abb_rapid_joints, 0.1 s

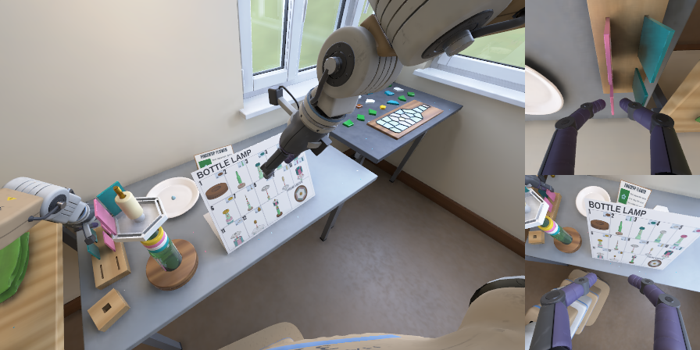R joints 136 33 -106 130 -65 11 -105, 380 -167 390, 38 17 -91, 42 -91 0, 46, tips 0 -31 146, 0 31 147. L joints 78 13 -121 29 -40 2 45, 627 347 86, 45 13 -88, -27 96 0, 20, tips 0 19 146, 0 -18 147. Torso joints 505. Base. Head -20 45. Camera 99 -28 677, 66 -24 -71, -34 -94 0
T_ROB_R: MoveAbsJ [136.0,33.1,-105.9,129.8,-65.3,10.6,-105.1], vmax, fine, tool0;
T_ROB_R: g_MoveTo 45.8;
T_ROB_R: Set_thumb [0.0,-31.5,146.1];
T_ROB_R: Set_index [0.0,31.0,146.5];
T_ROB_L: MoveAbsJ [77.9,13.2,-120.6,29.2,-39.7,1.8,45.3], vmax, fine, tool0;
T_ROB_L: g_MoveTo 19.9;
T_ROB_L: Set_thumb [0.0,18.6,146.1];
T_ROB_L: Set_index [0.0,-17.8,146.6];
Set_torso [505.0];
Set_base [0.0,0.0,0.0];
Set_head [-19.9,44.9];

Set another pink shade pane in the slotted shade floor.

T_ROB_R: g_MoveTo 45.9;
T_ROB_R: Set_thumb [0.0,-31.3,146.1];
T_ROB_R: Set_index [0.0,31.8,146.4];
T_ROB_L: MoveAbsJ [77.7,13.0,-120.7,28.8,-39.6,1.9,45.2], vmax, fine, tool0;
T_ROB_L: g_MoveTo 20.3;
T_ROB_L: Set_thumb [0.0,19.0,146.1];
T_ROB_L: Set_index [0.0,-17.7,146.8];
Set_base [0.0,0.1,0.0];
Set_head [-19.8,44.9];
